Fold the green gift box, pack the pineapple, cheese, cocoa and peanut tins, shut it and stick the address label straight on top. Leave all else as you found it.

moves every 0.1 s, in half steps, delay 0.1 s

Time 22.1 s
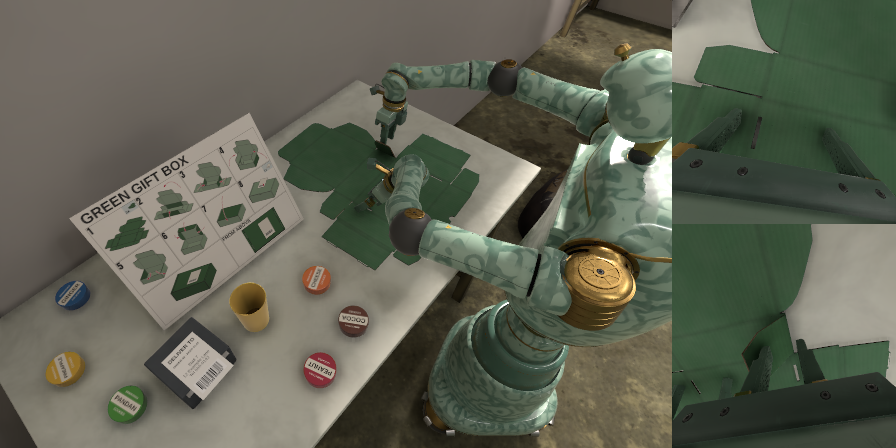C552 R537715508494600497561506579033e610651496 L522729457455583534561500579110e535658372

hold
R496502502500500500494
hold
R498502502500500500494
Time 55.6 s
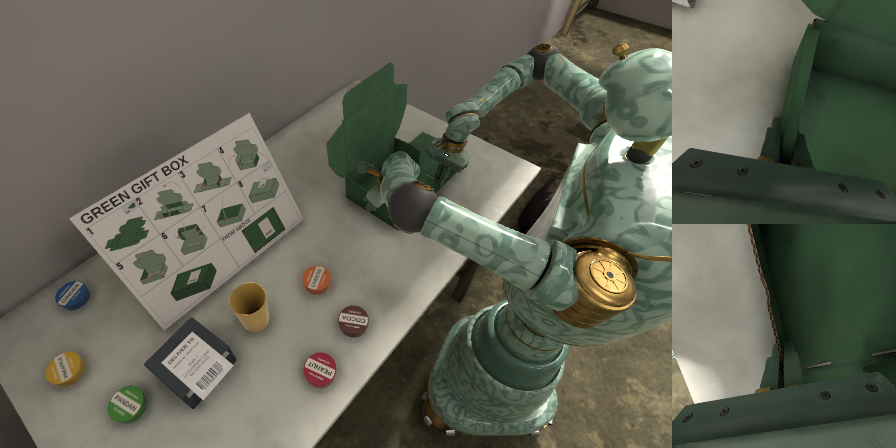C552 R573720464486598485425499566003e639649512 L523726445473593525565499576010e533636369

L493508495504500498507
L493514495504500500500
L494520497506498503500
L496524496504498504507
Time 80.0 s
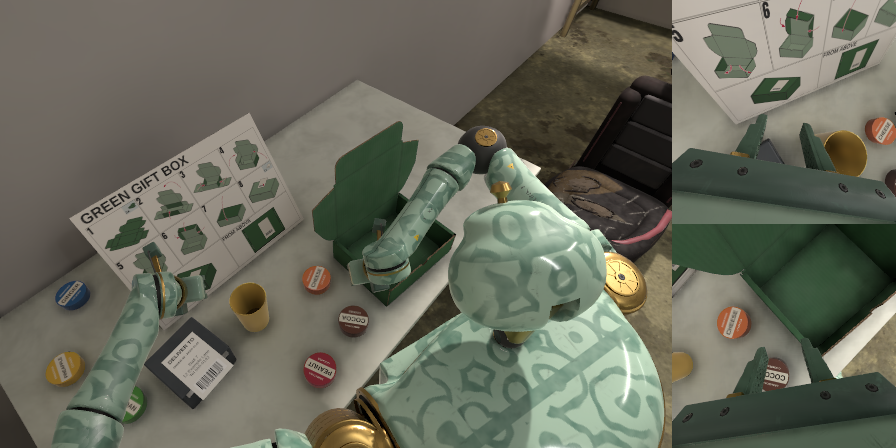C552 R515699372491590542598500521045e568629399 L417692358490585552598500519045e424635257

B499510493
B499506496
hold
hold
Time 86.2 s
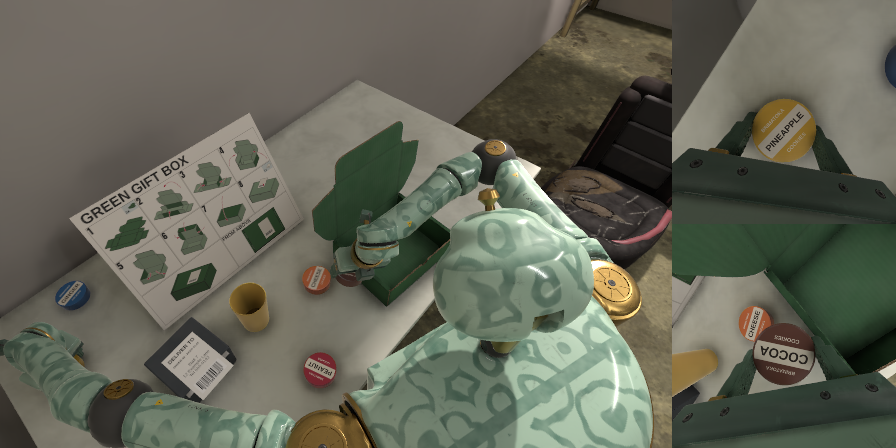C552 R505705378476593527595517526072e577640402 L343730326470595511535500594072e421655287

R567486587500498502500
R572498584502498496500
R574504584503498492500
R572508584505496489500
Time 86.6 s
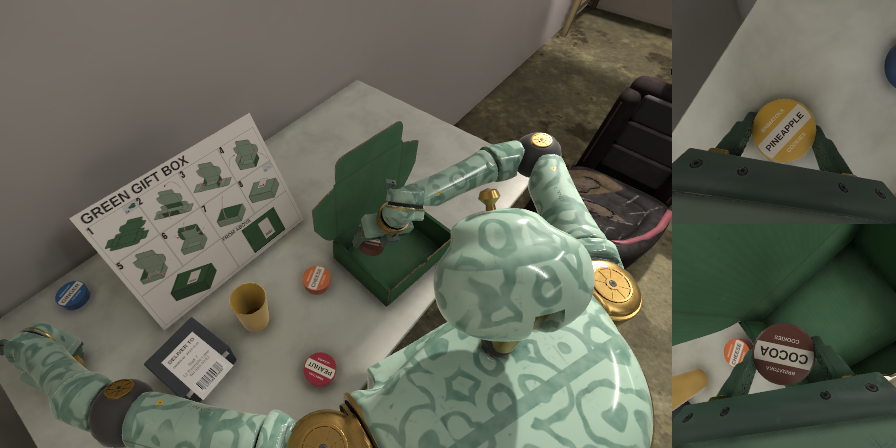C552 R518701397474593526594518528072e600639406 L343729326470595511535500594072e421655286

R572512584506496485500
R570514586508498481500
R563514577508498479500e526486495
R540508548506498485500e510486497
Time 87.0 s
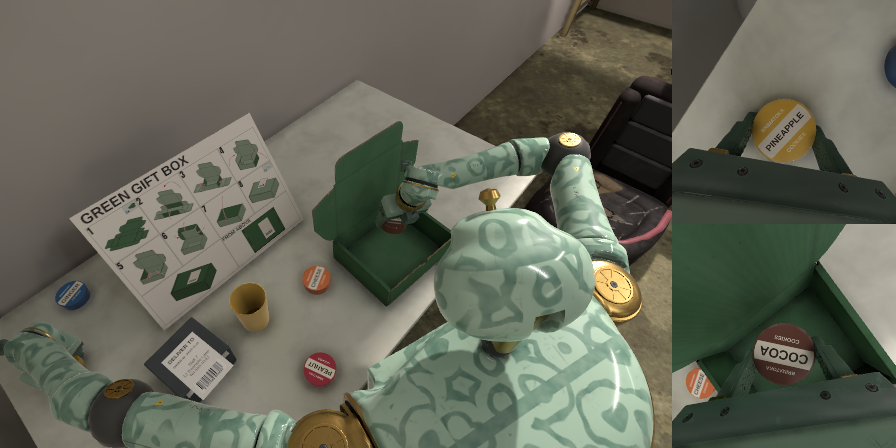C552 R535704418485595529595505531072e614638405 L343729326470595511535500594072e421655286

R514500516503500494500
hold
hold
hold
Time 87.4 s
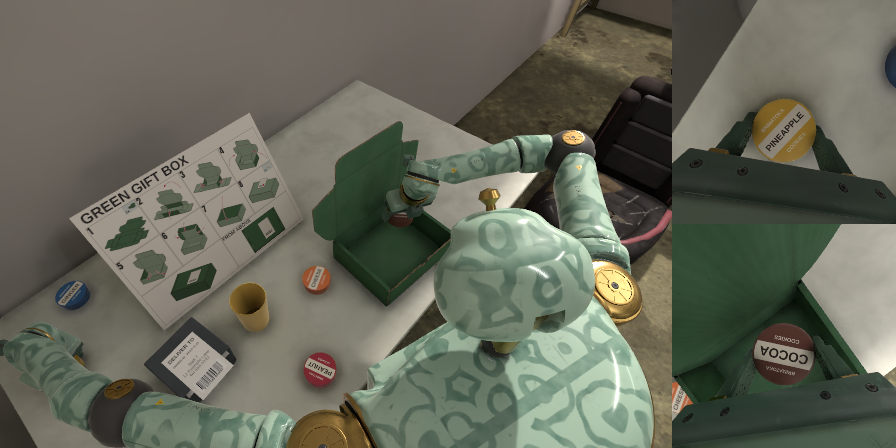C552 R539705422490595531595500532072e615636405 L343730326470595511535500594072e421655287

hold
R496544500
R492586503
R494592503
R498572502
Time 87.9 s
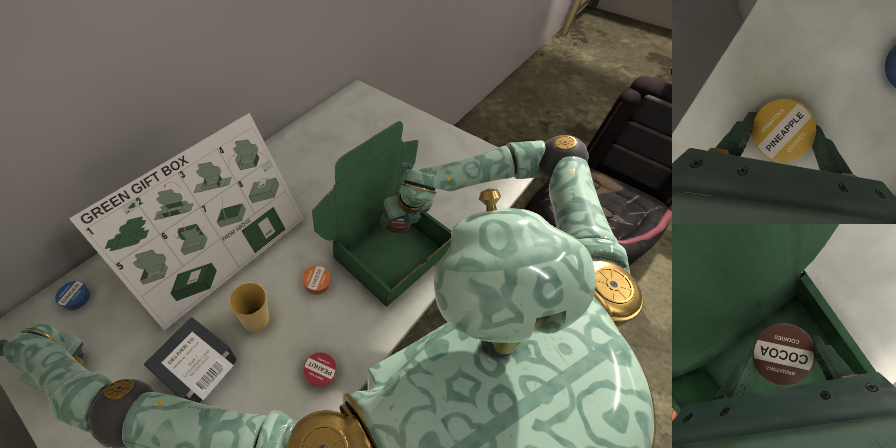C552 R538714423490595531595500532072e613641405 L343729326470595511535500594072e421655287

R502552498
R502534498500500500514
R502516498
hold
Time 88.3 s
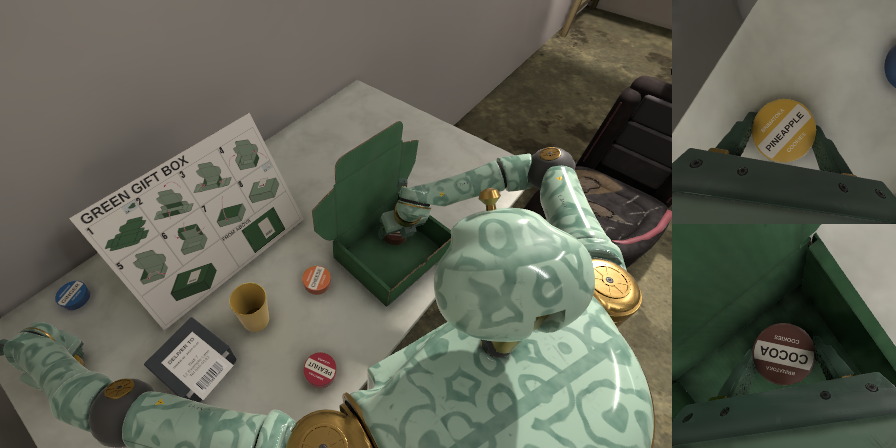C552 R537726423490595531595500532083e611649406 L343729326470595511535500594072e421655287

R502500500
hold
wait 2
R500470498
R500438500
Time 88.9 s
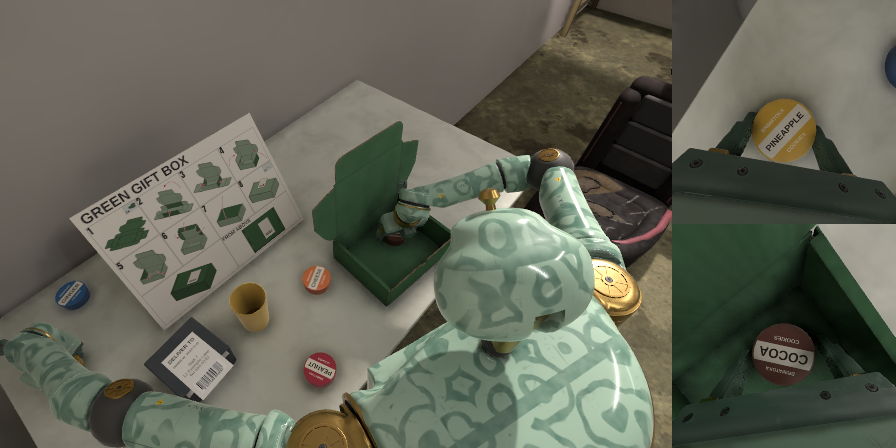C552 R538727423490595531595500532086e611649406 L343730326470595511535500594072e421655287

R500420500
R499416492498498502500e508450497
R485438459493486505500
R471464427485474508500
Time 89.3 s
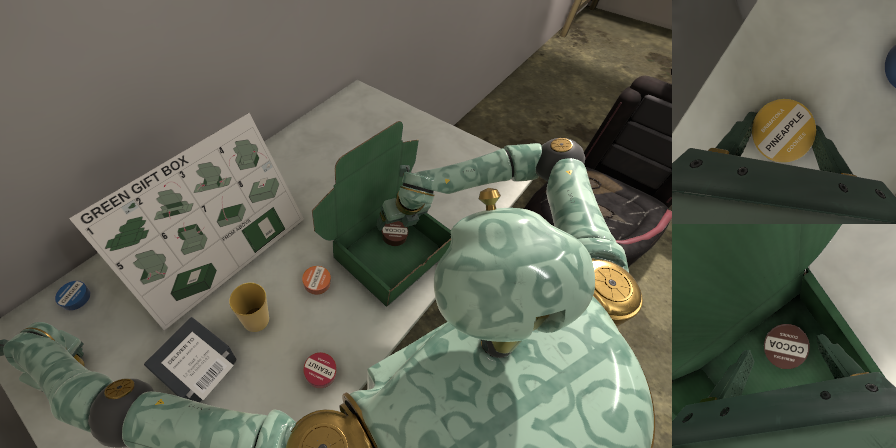C552 R537712422489595530595501532086e613640405 L343729326470595511535500594072e421655287

R463480410483468508500
R461482408485466510500
R457486408487466510500
R455488409491466507514
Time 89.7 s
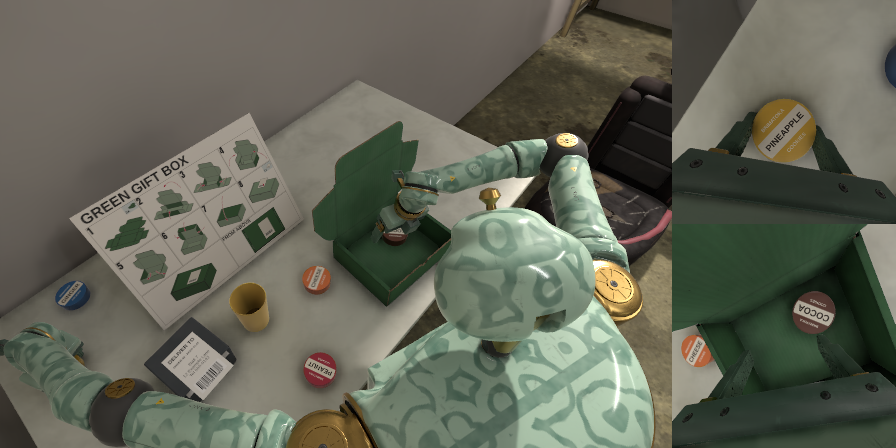C552 R530706405478596517585510552086e613639405 L343730326470595511535500594072e421656287

R455490407493464507500
R453494409495466507500
R453496411497466506500
R453498411498466504500e431498498
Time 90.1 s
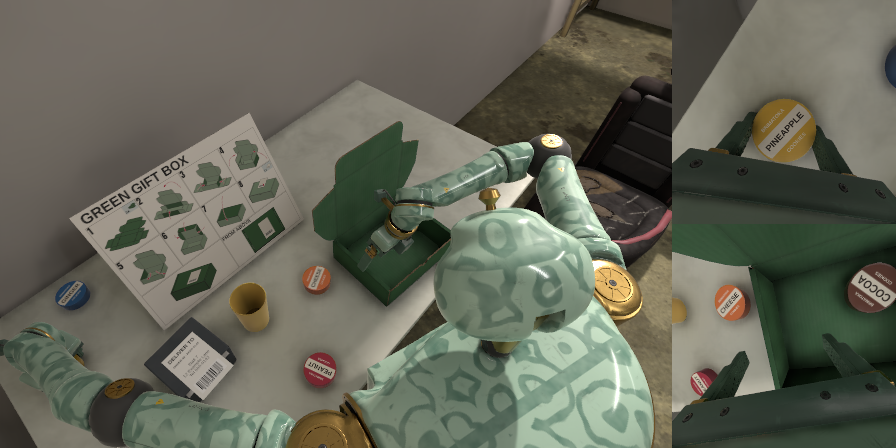C552 R520704385471596505569517571100e604640406 L343730326470595511535500594072e421655287

R453502411500466502500
R453504411502466502500
R453506411504466500500
R454508413506468499500
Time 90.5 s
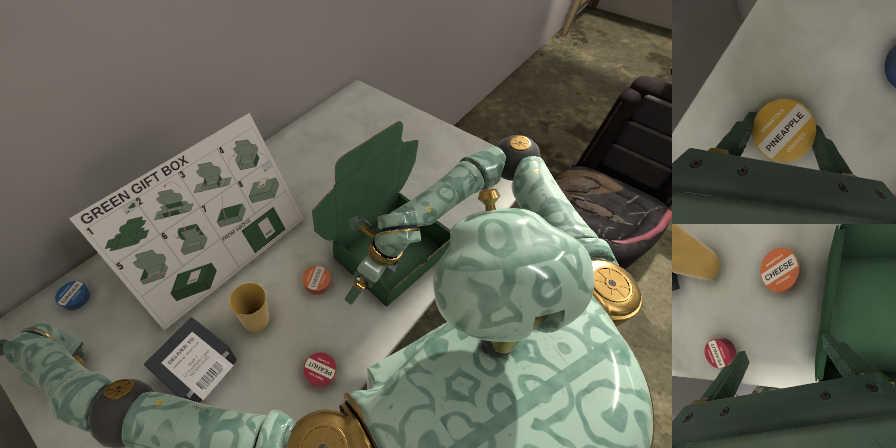C552 R511704368469595498551518584100e588640405 L343729326470595511535500594072e421655287

R453512411508466497500
R453516411509466495500
R456520413509466493500
R458522412511468491500
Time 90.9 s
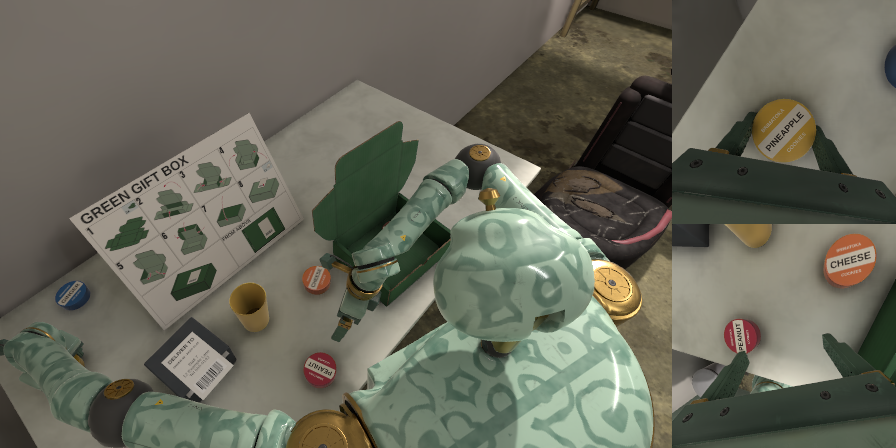C552 R500707346473596496525511596100e566640397 L343729326470595511535500594072e421655287

R458524414513468488500
R463526422513470488500
R478516452507482493500
R494504485
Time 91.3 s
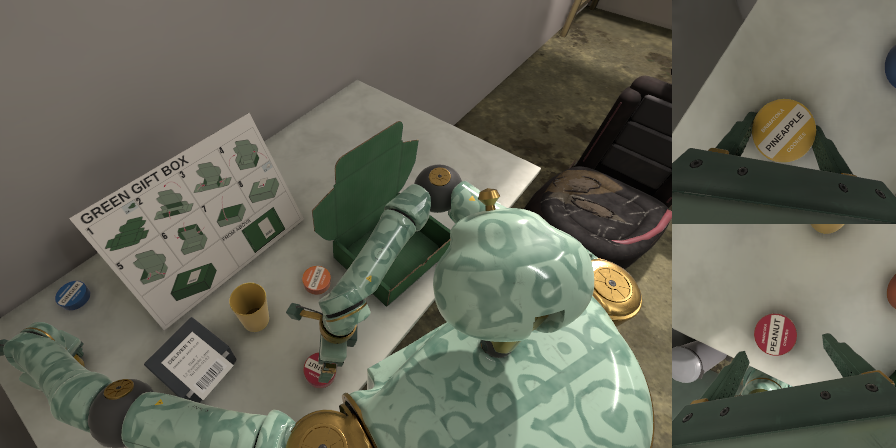C552 R490713328482598500502501600100e545640382 L343730326470595511535500594072e421655287

R502498500498498502500
hold
hold
R494530501
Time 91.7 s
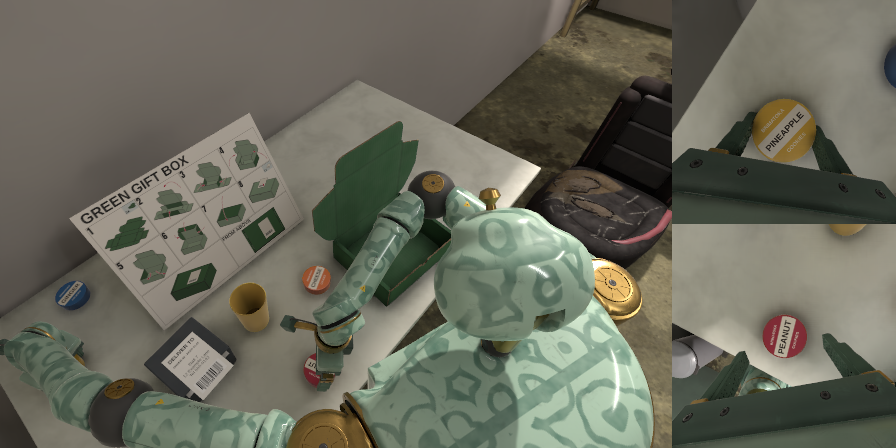C552 R490713326483598500498500600100e544640380 L343729326470595511535500594072e421655287

R490560503
R492560503
R496546502
R498534500
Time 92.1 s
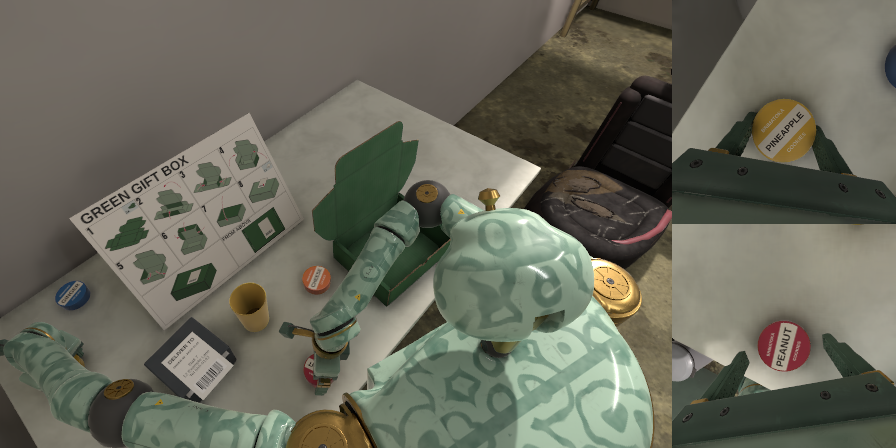C552 R488723326483599500498500600100e542646379 L343730326470595511535500594072e421655287

R500522498
R502510500
R502502500
hold
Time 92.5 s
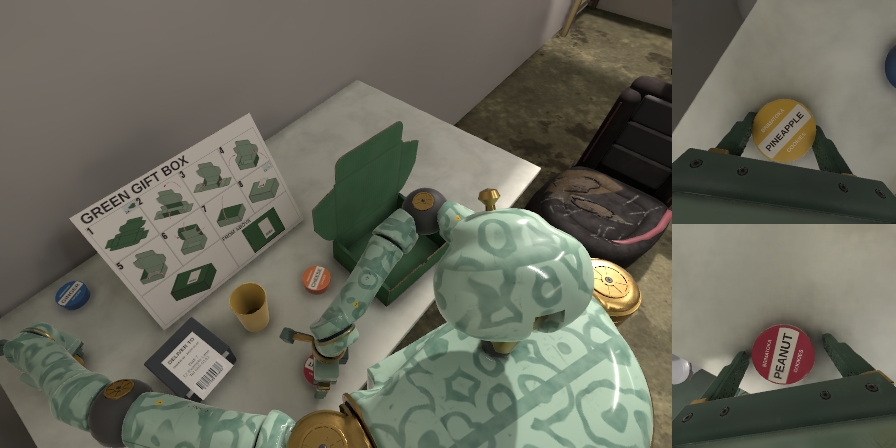C552 R487728326483598500498500600100e542649378 L343730326470595511535500594072e421655287

R500498498500500500460
R500500498500500500460
R500500500500500500460
R502500500500500500490
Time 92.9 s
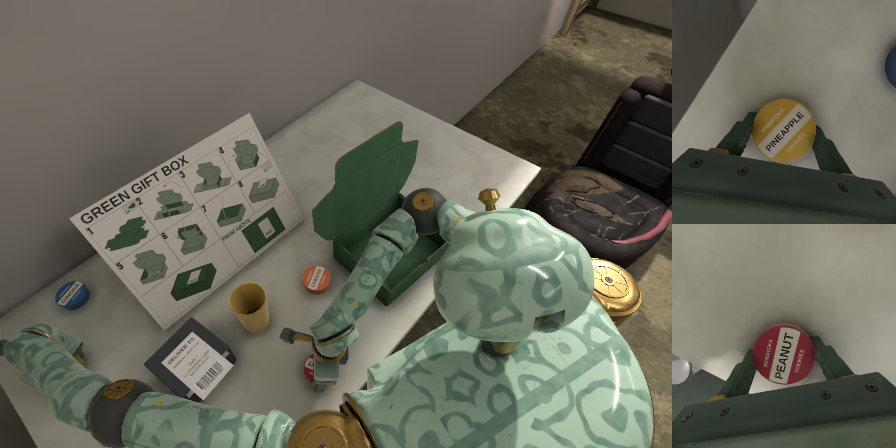C552 R487728326483598500498500600072e542649378 L343729326470595511535500594072e421655287

R502500500500500500490
R502500500500500500490
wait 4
R500476500
R505452505
R522444536500504500500
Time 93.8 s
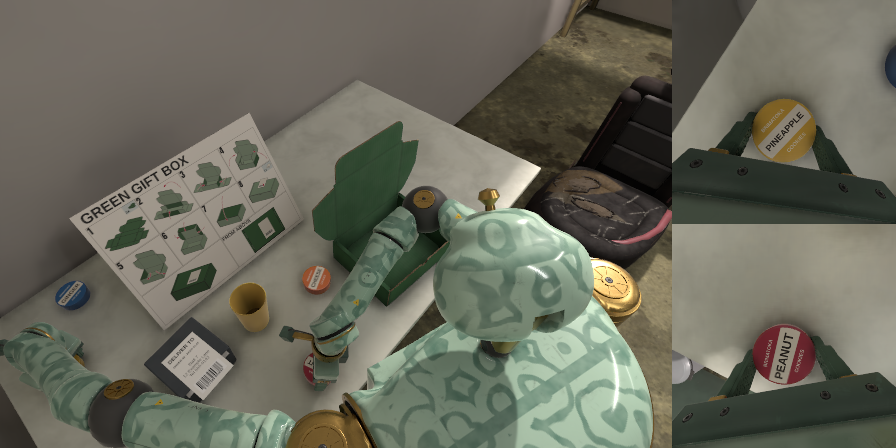C552 R487725327482598500498500600072e542648378 L343730326470595511535500594072e421655287

R540448568498506502500
R552452585496506502500
R556456586496506500500
R558460584498506500500
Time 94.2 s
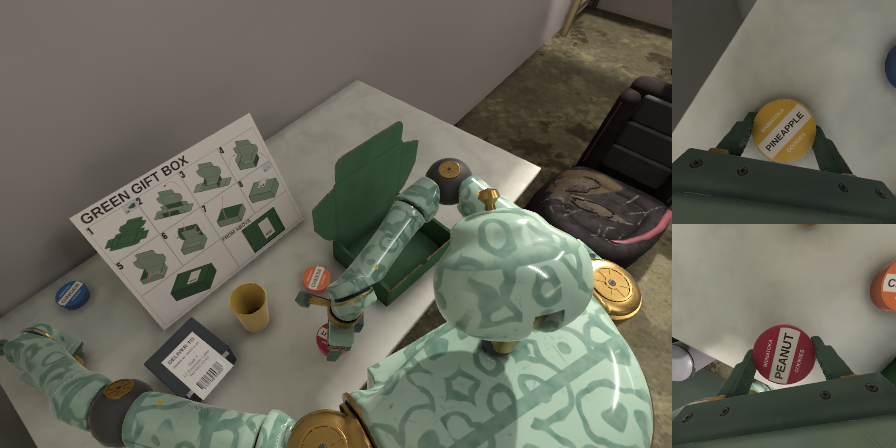C552 R496714341481598498502502600072e553640389 L343730326470595511535500594072e421655287

R560462584498506500500
R566466585498508500500
R568472585500508500500
R570476582500506500500
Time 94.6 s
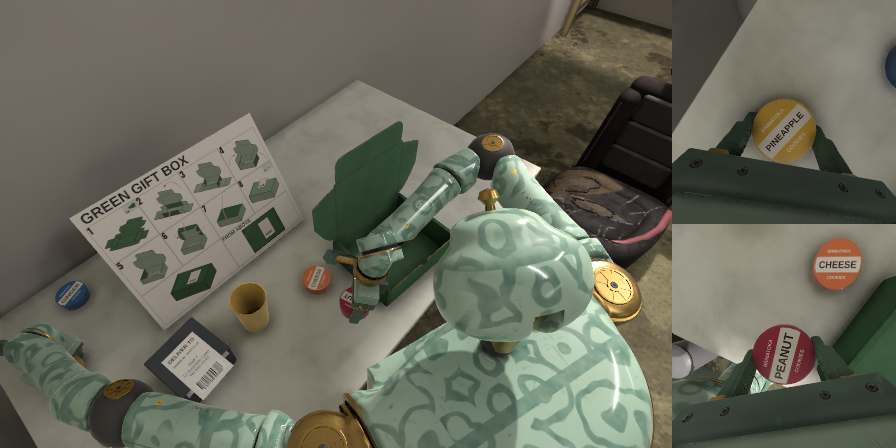C552 R509706359480598498507504600072e574634401 L343730326470595511535500594072e421655287

R572478580500506498500
R574484582502506498500
R574488582502508498500
R576494582502508498500e600492496
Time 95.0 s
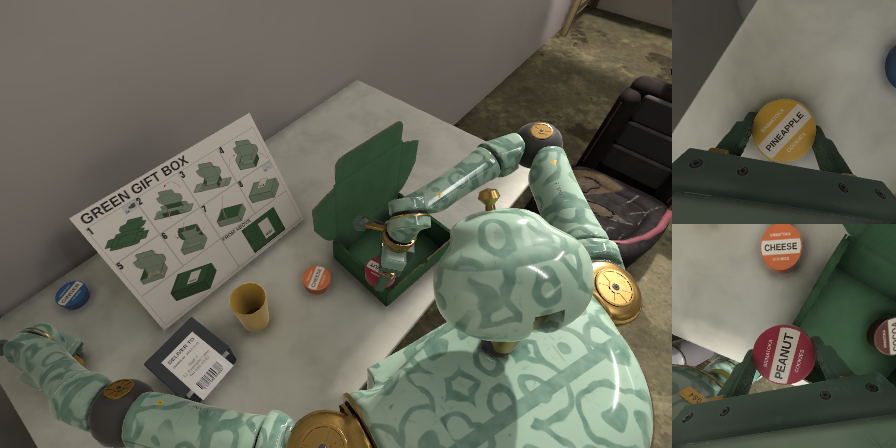C552 R524702377480598499512503599072e598631405 L343730326470595511535500594072e421655287

R576498582502506498500e593492489
R574504582504506498500
R574508584504506498500
R572514584504508496500
